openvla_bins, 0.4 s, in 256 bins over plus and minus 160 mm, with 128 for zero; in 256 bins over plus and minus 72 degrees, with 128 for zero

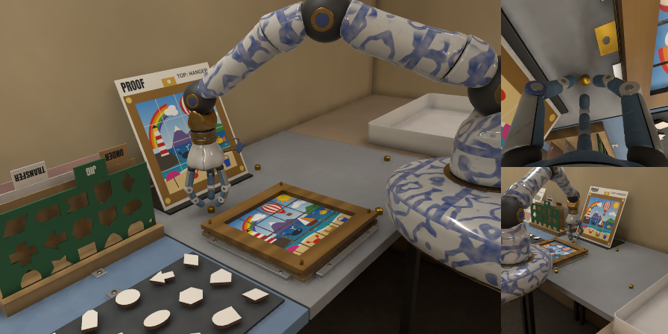R -99 78 1068, 5 93 38, -3 38 -93, 31, tips 0 -24 146, 20 12 147, -20 12 146. Base. Camera 1321, -6 -93 -37

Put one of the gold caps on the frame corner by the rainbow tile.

129 142 132 128 128 128 56 128 128 128 128 128 128 128 128 128 128 128 128
